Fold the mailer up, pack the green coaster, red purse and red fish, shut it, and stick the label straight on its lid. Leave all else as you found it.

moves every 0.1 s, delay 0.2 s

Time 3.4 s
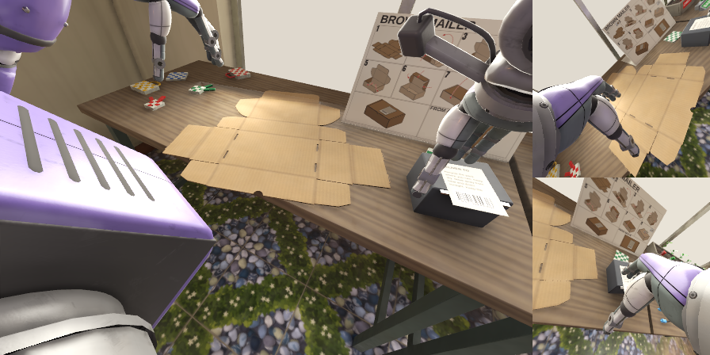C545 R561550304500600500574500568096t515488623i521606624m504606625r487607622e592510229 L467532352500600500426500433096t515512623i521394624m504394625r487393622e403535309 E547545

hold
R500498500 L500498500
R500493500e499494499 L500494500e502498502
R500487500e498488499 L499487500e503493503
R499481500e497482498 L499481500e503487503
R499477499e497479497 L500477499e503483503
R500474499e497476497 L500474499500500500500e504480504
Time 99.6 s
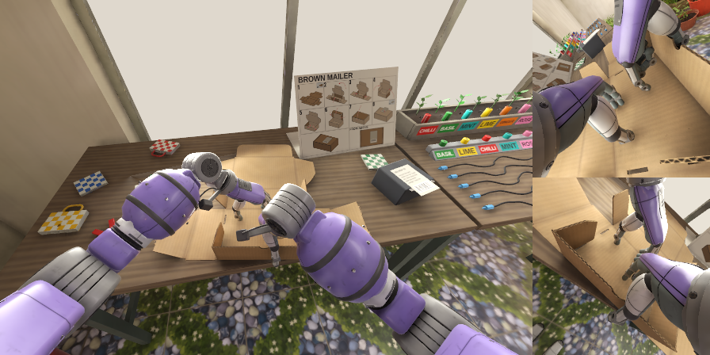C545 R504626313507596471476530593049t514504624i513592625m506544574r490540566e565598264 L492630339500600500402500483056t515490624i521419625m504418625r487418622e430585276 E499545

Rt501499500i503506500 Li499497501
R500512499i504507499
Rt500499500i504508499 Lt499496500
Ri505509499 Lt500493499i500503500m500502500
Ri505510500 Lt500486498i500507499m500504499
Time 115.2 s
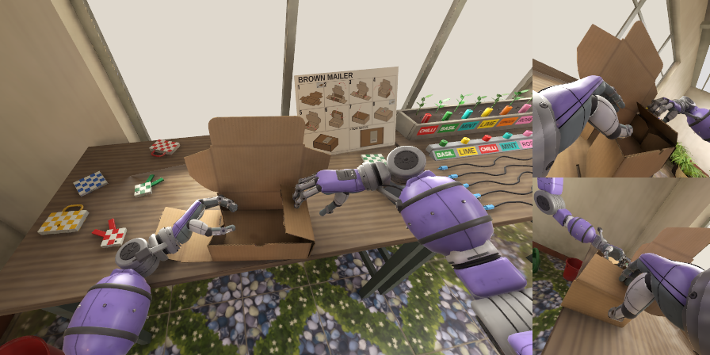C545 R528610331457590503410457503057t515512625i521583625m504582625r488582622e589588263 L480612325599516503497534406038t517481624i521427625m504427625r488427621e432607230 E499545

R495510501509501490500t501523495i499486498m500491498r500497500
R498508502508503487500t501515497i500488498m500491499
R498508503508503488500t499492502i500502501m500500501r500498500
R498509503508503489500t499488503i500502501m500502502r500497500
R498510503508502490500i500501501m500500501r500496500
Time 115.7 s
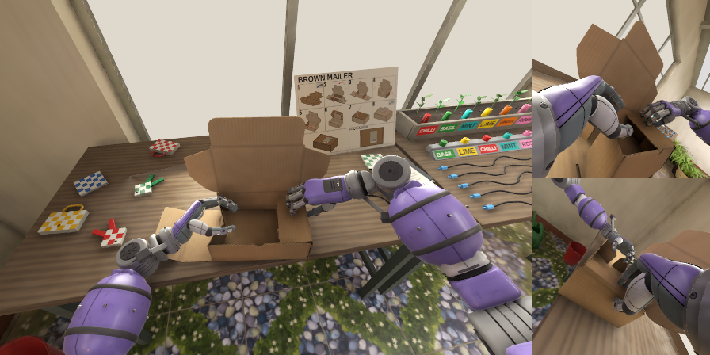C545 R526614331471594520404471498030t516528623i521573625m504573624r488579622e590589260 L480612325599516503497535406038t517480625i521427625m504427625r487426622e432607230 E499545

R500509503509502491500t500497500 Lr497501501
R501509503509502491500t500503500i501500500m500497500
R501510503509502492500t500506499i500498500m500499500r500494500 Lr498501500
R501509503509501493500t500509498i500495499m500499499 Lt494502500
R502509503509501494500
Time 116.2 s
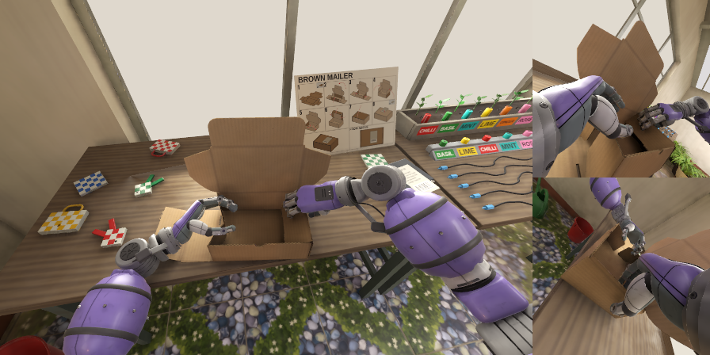C545 R526618333488592536401488498039t515521625i521576626m504573625r488573622e591590257 L480612325599516503497535406038t517480625i521427625m504427625r487426622e432607230 E499545

R502509503509501494500t500505499i500495499m500499499r500498500 Lt494502499
R502509504509500494500m500499500
R502508504509500495500
R502509504510500495500t500502500i500496500m500499500r500499500
R503509504509500495500t500503500m500499500
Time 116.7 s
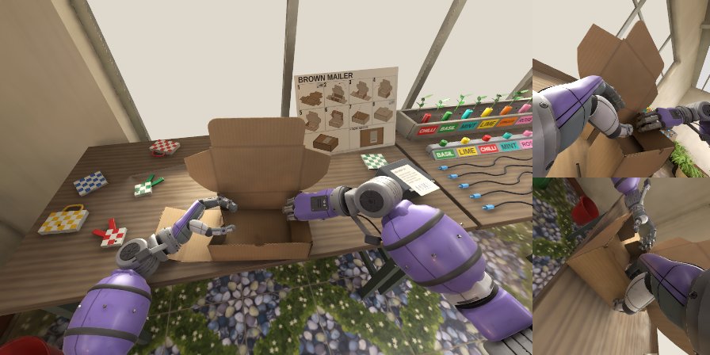C545 R527621334497585552400498497029t515529623i521573625m504572624r488569622e592591253 L480612325599516503497534406037t517479624i521427625m504427625r487426622e432607230 E499545

R503508504507499496500t501504499i500494499 Lt493504500
R504507504506499498500t501504499i500493499m500498500
R504507504506500498500t500504499i500492499 L501512501
R505507504506500498500t500504499m500498500 Lt493504500
R505507505505500498500t500504499i500492499
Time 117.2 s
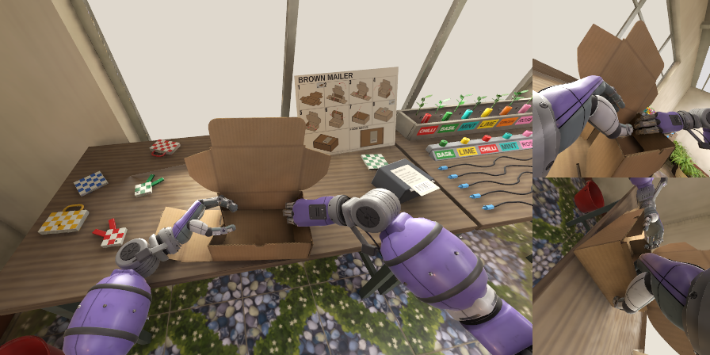C545 R528623335500577563400504496023t516534622i521573625m504570624r488568622e593593249 L480612325599516503497534406037t517480624i521427625m504427625r487426622e433607230 E499545

R505507505505500499500t500503499i500491499 Lr498501499
R505505506504501503500t500503499m500498500
R505503507504502506500t500503499i499490498m500498499
Rt501507498i499488498m500495499r500497500
R503502506501501501500t501507498i499487498m500494499
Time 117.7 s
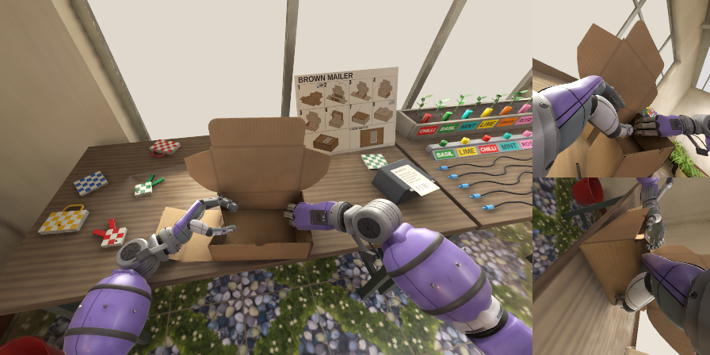C545 R528624336497571570400500496018t516538621i521572625m504570625r488568622e594593245 L480612325599516503497534406037t517480625i521427625m504427625r488426621e433607230 E499545

R503502505t501507498i500487498m500494499 Lr497501501
Rt501509497i500486497m500494498r500497499
Rt501511496m500494498r500497499
Rt501512495i499485496m500493498r500497499 Lt493505499
Rt501513495
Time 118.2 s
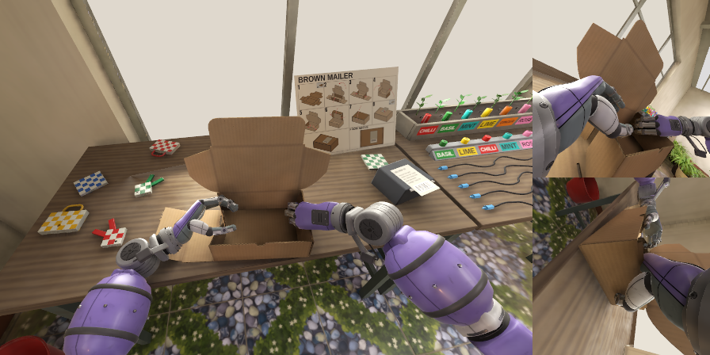C545 R528624337497571571400499496015t516539621i522570625m504568624r488565621e594593245 L480612325599516503497534406037t517479625i521427625m504427625r487425622e433607230 E499545

Rt502514495i499484496m500493498r500497499
Rt502515494i499484496m500492498 Lr498502500
R503500503t502516493i499483495
R503499503t502518492i499482495m500491497r500497499
R503498504t503519492i499481495 Lt492506500
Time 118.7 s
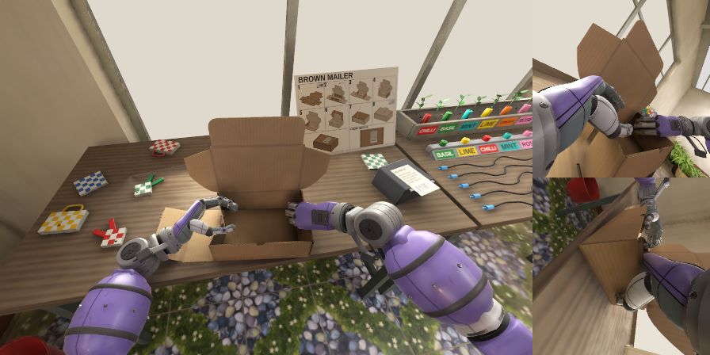C545 R528624336497571570400499497013t516540621i522569625m504567625r488565621e594593245 L480612325599516503497534406037t517479624i521427625m504427625r488426622e433607230 E499545

hold
hold
R502499503
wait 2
R502508503t501515494i498483495e496503497 L501506500
R502516503t501512495i498485496m500493498r500498500 L502500500r498502499
R502520502t502510496i499488496m500495498 L501490500
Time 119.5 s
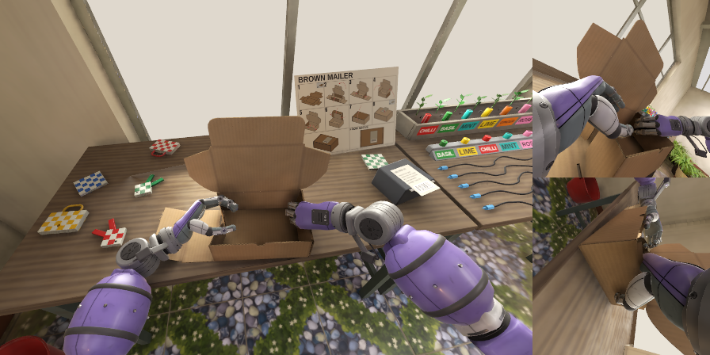C545 R528624337497571571400499496012t516541621i522568626m504567625r488565621e594594245 L480612325599516503497534406038t517480625i521427625m504427625r488426622e432607230 E499545

R503523502t502508497i499490497 L500482501499500498500t500498500i500502500m500503500r500504500
R502522502t503507498i500493498m500498500r500498500 L495482501502498506500t504488500i500507500m500509500r501508500
Rt503508498m500498501 L490486500504497514500t505486500i500511500m500512500r502511500
Rt503508498 L487488500505497517500t503487500i500510500m500506500r501505500
Ri500495499r500499500 L487489500505497518500t501496500i500505500m500504500r501504500
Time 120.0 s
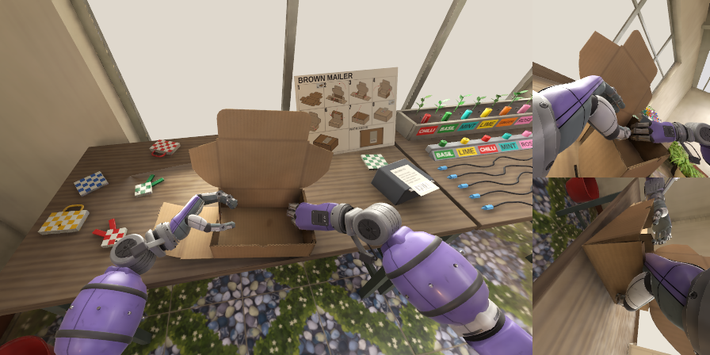C545 R529627337498572569400499498006t514540621i521560624m504562624r488562621e593594245 L479605325597522505497535406030t513477624i521431625m504433626r487433621e426605227 E499545

Rm500498499r500499500 L487491502505497519500t500497500i500503500
L486494503505497518500t500497499m500503499
Rr500499500 L486497505505497519500t501491497i500506498m500504498
Rr500499500 L486499506505497519500t500498500i500501500m500501500
L487501507505497518500t500501501i500499501m500499501
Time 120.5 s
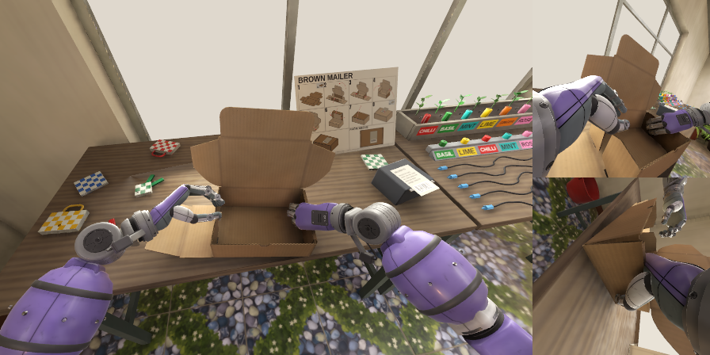C545 R529627337498573569400499498006t514539622i521559624m504560624r488561621e593594245 L471601325584552513489541409012t515467624i521440625m504440625r488439621e413598226 E499545

Rr500499500 L487502508504497518500m500498501
L488502509505497519500
Rr500499500 L488503509505497519500t500501500
L488505508505497519500
Rr500499500 L489505508505497519500
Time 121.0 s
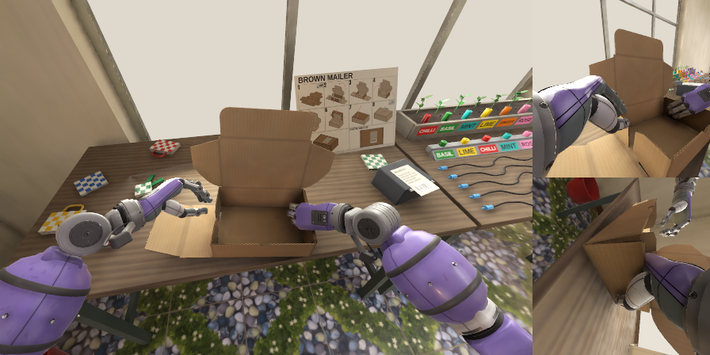C545 R529627337498573569400499498006t514539622i521559624m504560624r488560621e593594245 L463602329560576523479544413011t515466624i521440626m504439625r488439621e406594229 E499545

L490504508505497519500
Rr500498500 L492503507505497519500
L495503505505497518500
L498502504504497517500
Rr500498499 L499502503502498511500
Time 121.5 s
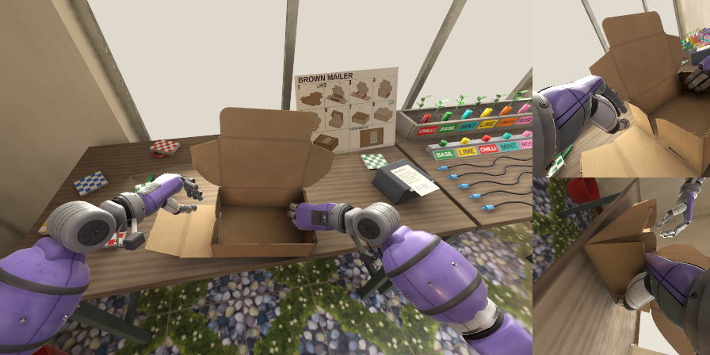C545 R529627337498573569400499498006t514539622i521559624m504560624r487559622e593594245 L456605332530589534468543415012t515467624i521440626m504439625r488439621e406593231 E499545

hold
L500501502500500501500
hold
L500501501t500502500i500497500m500498500r500497500
R501513501503500499500 L495501500497499501500t500508500i500492500m500492500r500492500
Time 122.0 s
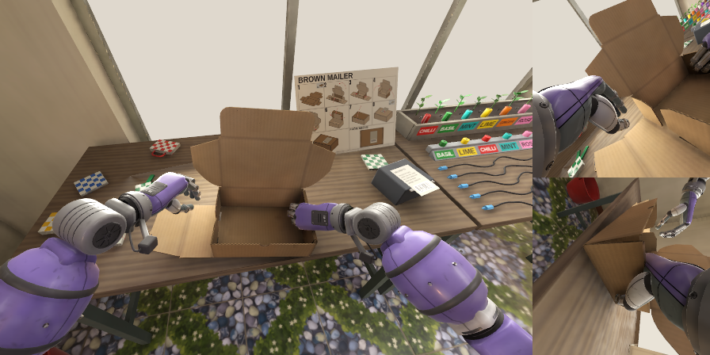C545 R529627337497573569400499498006t514539622i521559624m504560624r487558621e593594245 L455605333517591537465541416012t515467624i521440626m504439625r488439621e408594231 E499545

R501510501503500498500 L489501498495499501500t500513500i500487500m500487500r500487500
R500508501504499497500 L483500496494498501500t500516500i500484500m500484500r500486500
R500505501503499497500 L479501494494498502500t500516500i500484500m500485500r500488501
R501505501503500498500t502509497 L477500493494498502500m500490500r500489500
Ri500494499 L476501493494498502500
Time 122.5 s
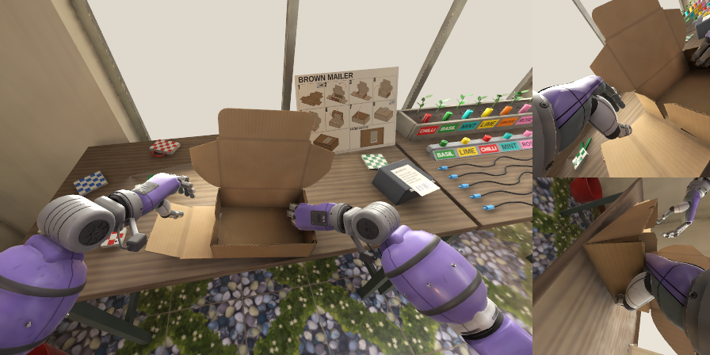C545 R529627337500572569400503497006t515539622i521560624m504560624r487559621e593594245 L449605330514594531466534412048t515484624i521421626m504421626r488422622e403591230 E499545

L476501492493498501500m500498500
L476501493493498501500
L476501493494497502500
L477502493494497502500
R501506501 L476503493494498502500
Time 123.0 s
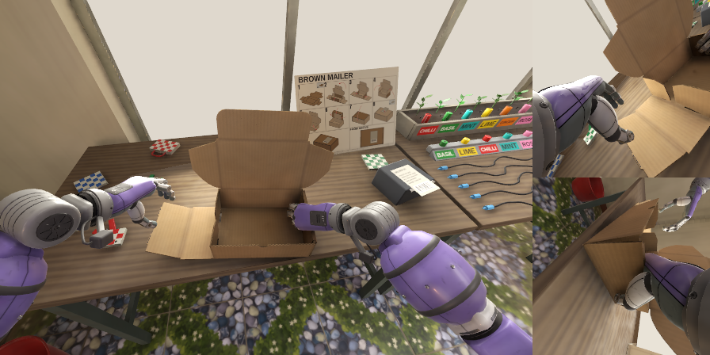C545 R529627337501572570400503498006t515539622i521560625m504560624r487559621e593594245 L435605325510597520469523408059t515490624i521416626m504416625r488415621e395583227 E499545

L477506493494498502500
L480512494494498502500
L484517496493498502500
L491519498494498502500
L497519500494498501500
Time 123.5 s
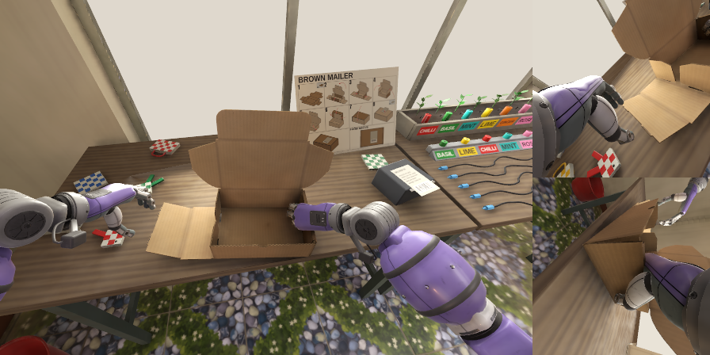C545 R529627337501572570400503498006t515539622i521560625m504560624r487559621e592594245 L424610321507599510472511405059t515490624i521416626m504416625r488415621e391578225 E499545

L500516502494497501500
L501510502494498502500
L501506501
L500502501499499501500
hold
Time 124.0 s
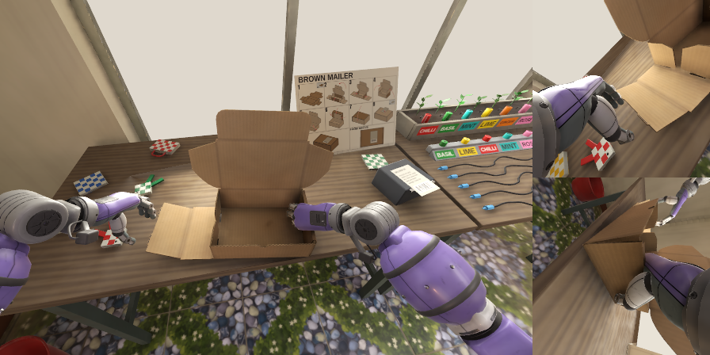C545 R529627337501572570400503498006t515539622i521560625m504560624r487559621e592594245 L423616321504600500475501403059t515490624i521416626m504416625r488415621e392579228 E499545

Rt500510497i499493498m501498500 L501500501500500500500
Rt501513496i499491497m501497500 L501502500
R500506501502499499500t502522490i499486494m500494498r501497499 L500511497500499500500
R500506501502499497500t503524489i499485494r501496499 L498520495500498500500
R500506501502500497500t503525489i499485494m500493498 L498524494500498500500
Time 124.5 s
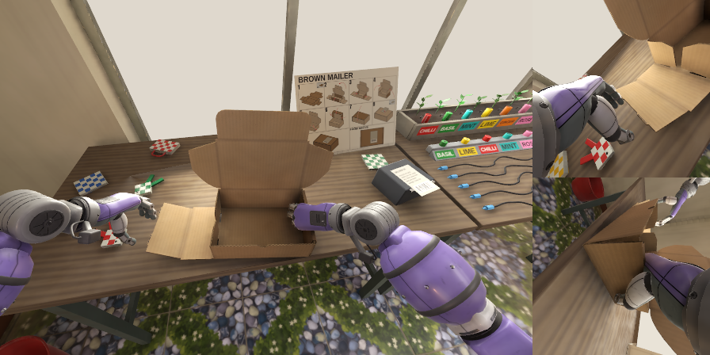C545 R529627337501572570400504497005t515540623i521559625m504559624r487559621e592594245 L423618320504600500476501403059t515490624i521416626m504416625r488415621e393580227 E499545

R500506501502500497500 L499522494500498500500
Rt503525488 L506514496
Rm501494497 L513505500500500499500
L513498502501503495500
L512498501501507489500e500500500
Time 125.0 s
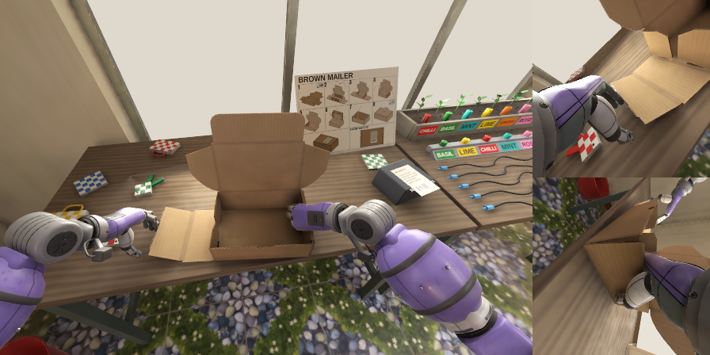C545 R529627337504571570400508498004t515540623i521559624m504559625r488558622e592595246 L425626318504600501479502402058t515490624i519417626m504416625r488415621e395583224 E499545

L511498501501509486500
L512499501500510486500i503497499
L509497503501509491500i503498499
L507496503502509495500
L507496503503509496500i502499500
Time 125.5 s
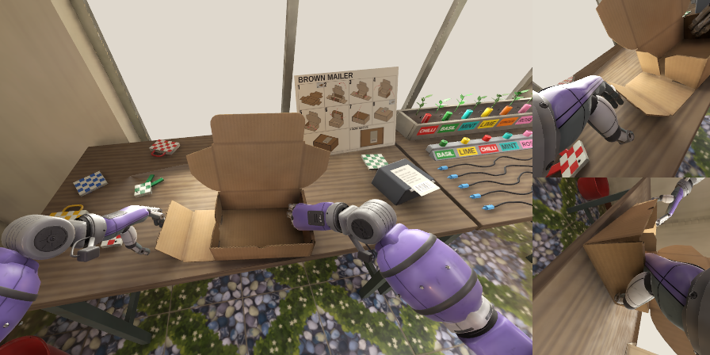C545 R529627337504571570400508498004t515540623i521558624m505559624r488558622e591594246 L430624319525597501467510406059t515490624i521416625m504416625r488415621e395583224 E499545

L507496503503510497500
L510494504504513497500
L513490505505516496500
L514488505506518495500i500500501
L515486506506518496500
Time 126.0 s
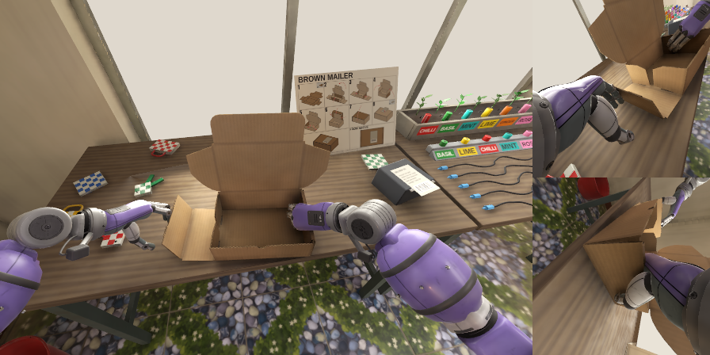C545 R529627337504571570400508498004t515540623i521558624m505559624r488558622e591594246 L436621321532595502448519417059t515490624i522415625m504416625r488415621e395583229 E499545

L517484506507518497500i499500501
L519482506507517498500i500499500
L522483507507517498500
L526483508507518498500
L529486508507518498500i501497500
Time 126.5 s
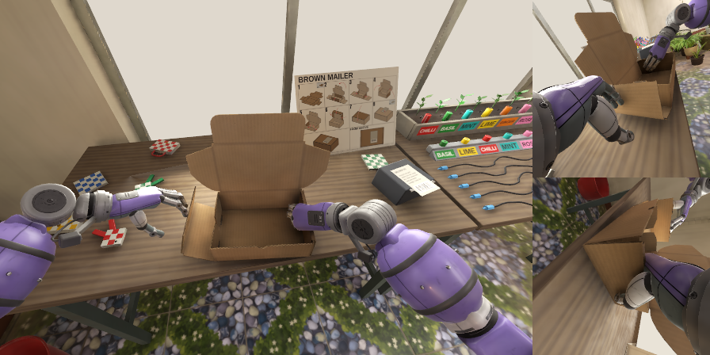C545 R529627337504571570400508497004t515540623i521558624m505559624r488558622e592594246 L445612324538593503426532441058t515490624i521418626m504416625r488415621e398584239 E499545

L532489508507517498500
L532494508507517499500i500497500
L531499508507517500500
L528505508508517500500i500497500
L525509507509516499500t500497500i500501500m500502500r500503500
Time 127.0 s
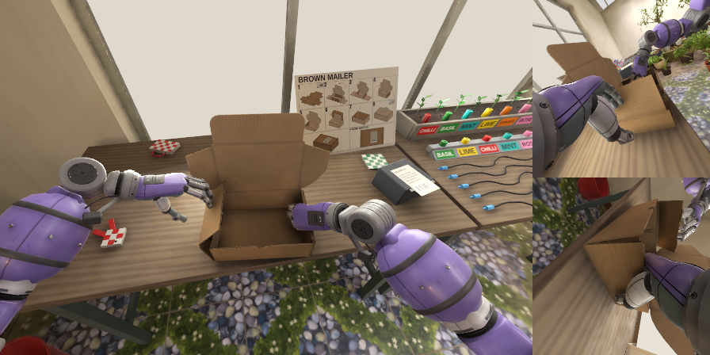C545 R529627337504571570400508497004t515540623i521558624m505559624r488558622e591594246 L461607328541591502413540472059t515490624i521416626m504416625r488415621e406586253 E499545

L522513504511511499500t500494500i500503500
L517515501513505500500t501487499i500508499m500504499r500504500
L511514500511501505500t502478496i499513498m500506499
L505510501509498510500t502478496i499514498m500508499r500504500
L503508502507497513500t499505501i500501501m500501501
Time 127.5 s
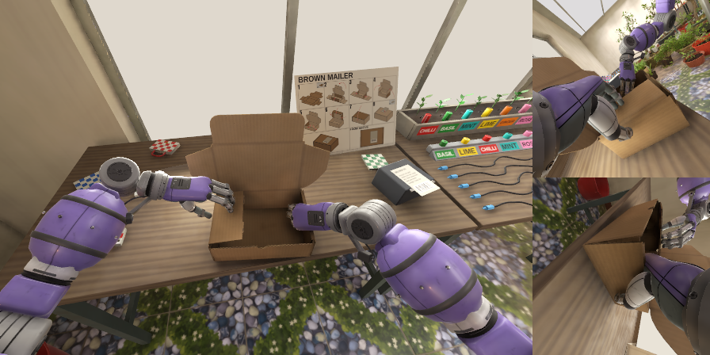C545 R529627337504571570400508497004t515540623i521558624m505559624r488558622e592594246 L472613330540591513409541496043t515479624i521422625m504421624r488419621e412589256 E499545

L504508502507497513500t499507501i501497501m500500501
L503509502507497512500t499502501i501499501r500506500
L500509502508498510500t500493500i500504500m500501500r500507500
L499508502509498509500t500492499
L499508502509498509500t500494499i500505499m500502500r500503500
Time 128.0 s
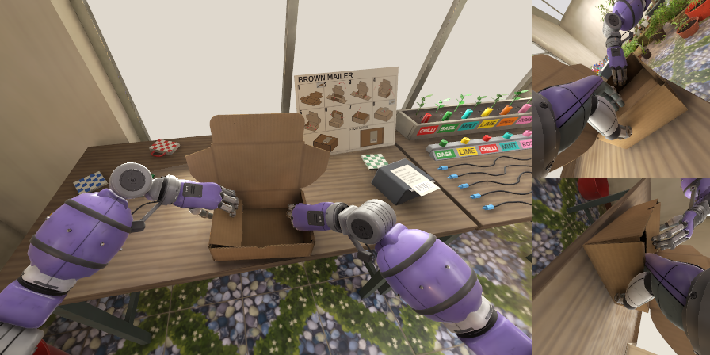C545 R529627337504571570400508498004t515540623i521559624m505559624r488558622e591594246 L472616331519594528402521496039t515479624i521424625m504424625r488427621e410589254 E499545

L499508502509499509500t500495499i500505499m500503499r500503500
L499508503509499507500m500502500
L499509503509499507500
L499508503508499506500t500496500i500503500m500501500
L498508502509500506500t500495500i500504500m500502500r500501500
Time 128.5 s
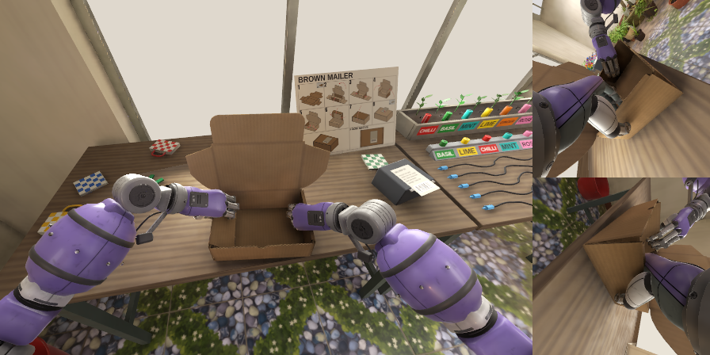C545 R529627337504571570400508498004t515540623i521558624m505559624r488558622e591594246 L471620332505590543400507496031t515474623i521429625m504427625r488431621e409590251 E499545

L498508502509500506500t500494499i500505500m500503500
L498508503509500506500t500493498i500506499m500504499r500502500
L498508503509501505500t501493498i499508498m500504499r500503500
L497507503507501504500t501493498i499509498
L497507503506500503500t501492499m500502500
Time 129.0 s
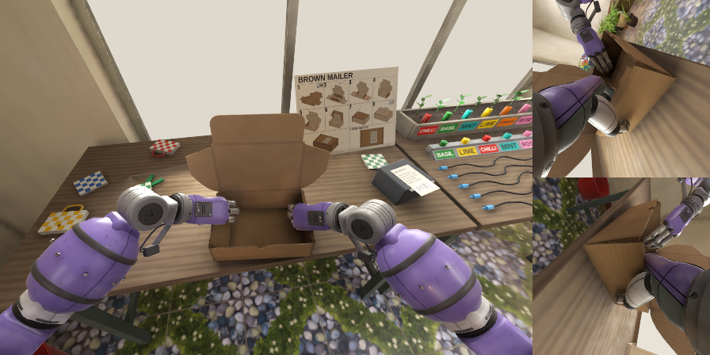C545 R529627337504571570400508498004t515540623i521559624m505559624r488558622e591595246 L470623333497581558400498497023t515469623i521431625m504432624r488433621e409591246 E499545

L497506504505500502500t501492498i500509499
L496506504505501501500t501491498i500510499m500502500
L496507504505501501500t501490497i500511498m500503500r500502500
L496507504505500501500t501489497i500512497
L497505506505499498500t501489497i500512497m500503499
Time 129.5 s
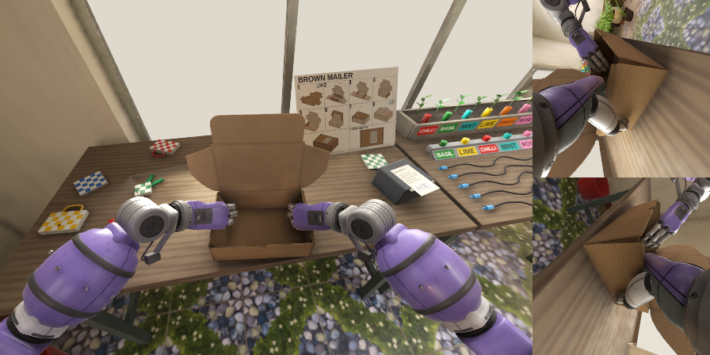C545 R529627337504571570400508498004t515540623i521559624m505559624r488558622e591595246 L469624334496575566400496498016t515465622i521433625m504435624r488435621e408592243 E499545

L497503507505498495500t502488496i500512497m500503499r500502500
L498502506503498495500t502487496i499513497m500504499
L498502504t503486495i499514496
Rt504526487r500498499 Lt503485495i499514496m500505498r500501500
Lt504484494i499515495m500506498r500502500
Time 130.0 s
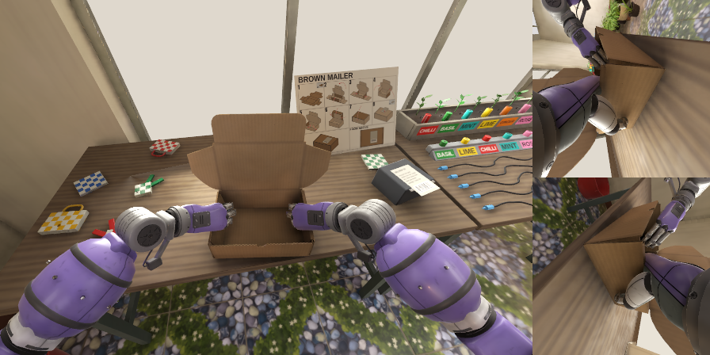C545 R529627337505571570400509498004t515539623i521558624m505558624r488558622e591595246 L468625335499571571400502496012t514463622i521436625m504436624r488438621e408593240 E499545

Lt504483494i499516495
Lt504481493i499516495m500507498r500504499
hold
Lt505479491i499518494m501508497r500505498
hold
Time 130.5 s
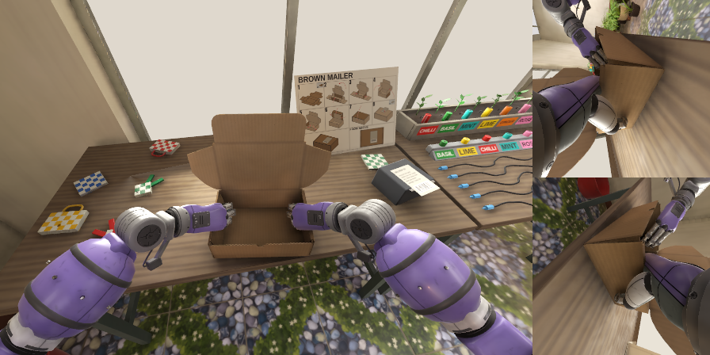C545 R529627337505571570400509499004t515539623i521558624m505558624r488558621e591595246 L468625335498571571400501496009t514462622i521437624m504438624r488439622e407593240 E499545

hold
hold
L500499503
L500497503t506479492m500507497
hold
hold
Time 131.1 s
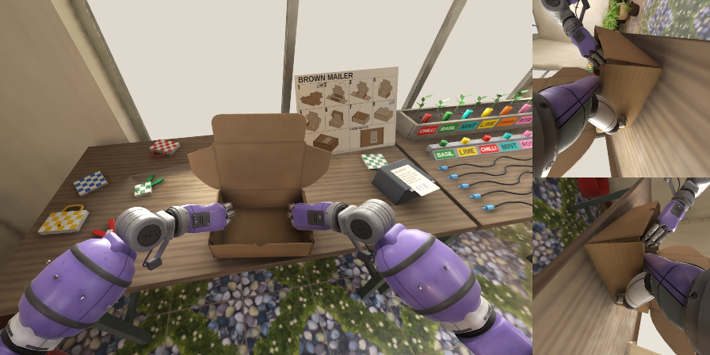C545 R529627337505571570400509499004t515539623i521558624m505558624r488558621e591595246 L468625335498571571400501496007t513461622i521439624m505439624r487440621e408593240 E499545

hold
L500508502t506483493i500513495m500506497
L500516502t506486495i500511496
R499506500 L500519501t506489496i499509497m500505498r500503499
L499522501t503487495i499507498m500502500r500501500
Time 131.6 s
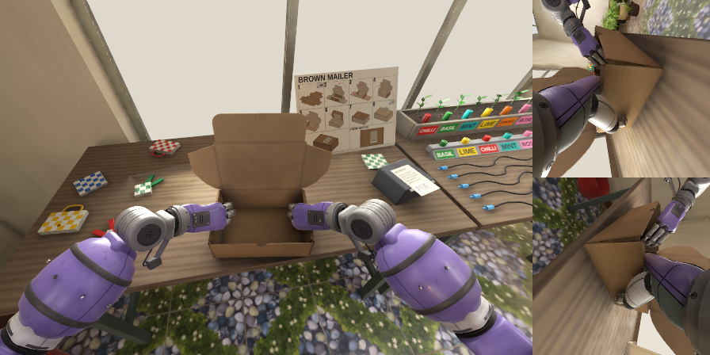C545 R529627337505571570400509499004t515539623i521558624m505558624r488558621e591595246 L468625336498570571400501496006t513461622i521440624m504440624r487440621e408593240 E499545

L499522501t503488496i499504499m500500501
Lt504488496
Lt505489497i500503499
Ri500487495m499494497r500499500
Lt505489497
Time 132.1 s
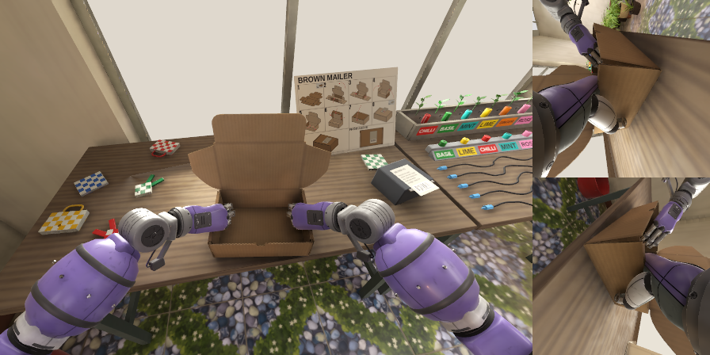C545 R529627338506571570400509499004t515539623i521558624m505558624r488558621e591595247 L468627336497572569400501494005t511462622i520443624m504441624r487441621e408593241 E499545

Lm500500499
Lt505490496
hold
hold
Lt505489497
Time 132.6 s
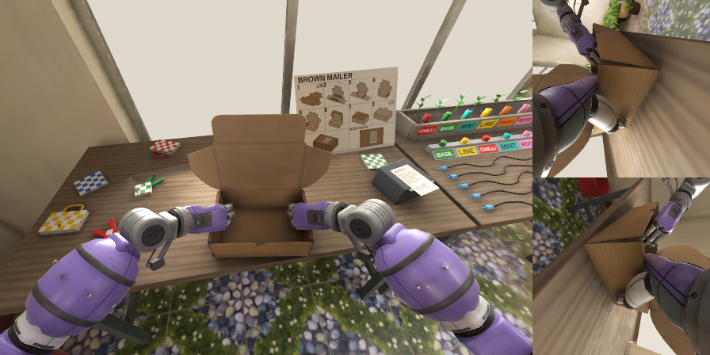C545 R529627338505571570400509499004t515539623i522559624m503558624r488558622e591595247 L468627336497572569400501494006t511463622i521443624m504441623r487441621e408593241 E499545

hold
hold
R499505500 L499511501
R499503500 L499503502e500501496
R499501505 L499499507i500504499m500501500
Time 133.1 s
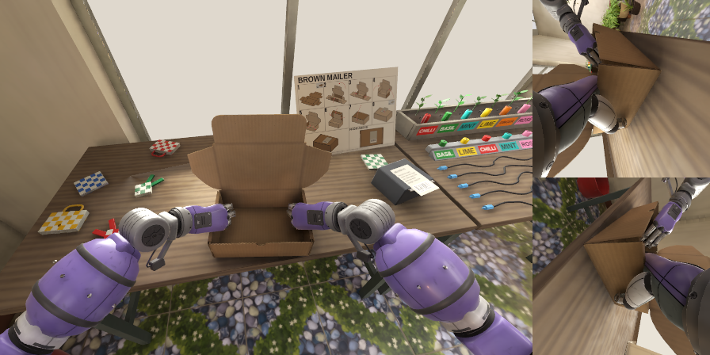C545 R529627338506571570400509499004t515539623i522559624m503558624r488558622e591595247 L468627336497572569400501494006t511462623i521443624m504441623r487441621e408593241 E499545

R498500514502500502500 L500499516503502500500
R497500521502501503500 L501499522t503489497i500505499
R497499523502501503500t502527487r500498500 L501498524502502500500
R497498521501501503500t501524489i498489496m501495498 L502498522501502501500t501488496m500502500
R496497521501501503500t502525488i498488495 L502498522i499505498
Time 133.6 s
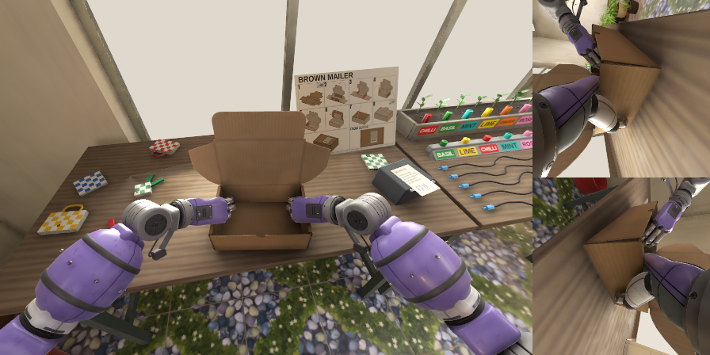C545 R529626344506571570400507501004t516539623i522558625m503558624r488558622e588595251 L468626343497571570400500496006t514463623i521442624m504441623r487441621e411593246 E499545

R496498515501499505500t501513495i499494498m500497499r500499499 L503499515500502499500t501494498i500503499m500501500
R497499506500495507500t501500500i501500500m499500500r500500499 L502500507500503497500t501500500i501500500m500499500
R498500500500495506500t501500500i501501500m500501500r500501500 Lt501501500i500498500m500498500r500498500
R499499499t500500499i501503500m500502500r500502500 Li500497500m500497500r500497500
R500490494499499501500t500501499i501503500m500503500r500503500 L501490494498500500500t500500499i500497500m500497500r500496500
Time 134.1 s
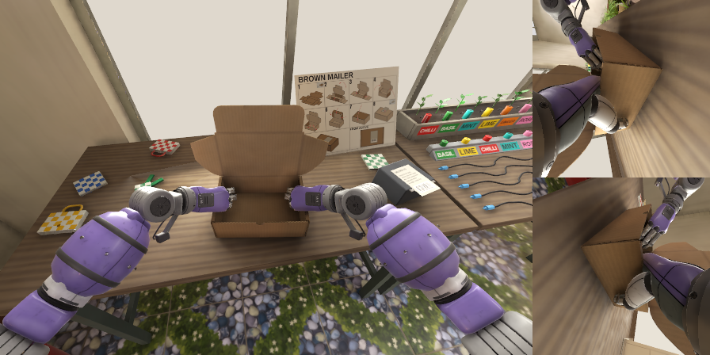C545 R528625351499571571400500498009t516535624i522558624m503559624r487558622e587593255 L468625350500571571400501499009t514466624i521442624m504441624r487441621e412591252 E499545

R500475487496500500500t500500499i500504500m500504500r500504500 L501474487495499500500t500501499i500496500m500496500r500496500
R499462484492503501500t500493500i500507501m500507501r500509500e506494504 L501461485492497499500t500506500i500494501m500494501r500494500
R500456487488506503500t499491500i499505501r500507500e503492511 L501456486488495497500t500505500i500497501m500499501r500498501
R512462494489504503500e509488512 L504463491487492495500t501510501i500494501m500495501r500494501
R531472502494500501500t500497500i499501500m501501500e519483506 L511472496488490495500t501511501i500489501m500490501r500490500
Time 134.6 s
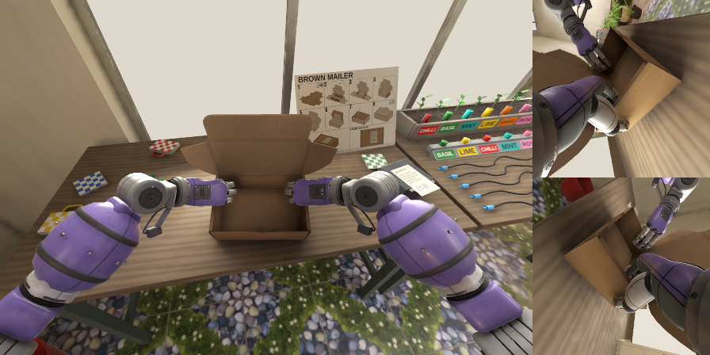C545 R527611345499578563400497502022t515529624i522566625m503566625r487567622e590590257 L469612344499578562400502495021t514471624i521435625m504435625r487434621e409588254 E499545

R543485510498496499500t500500501m501501500e521481503 L517486498489489496500t500513500i500486500m500486500r500489500
R546493518499493498500e516481507 L519494499489488496500t500509500m500490500r500490500
R546498524498492497500i500501500 L519501499487488496500r500495500
R542499528498493498500 L517503499487488496500
R537496533499494497500 L516505499488488495500
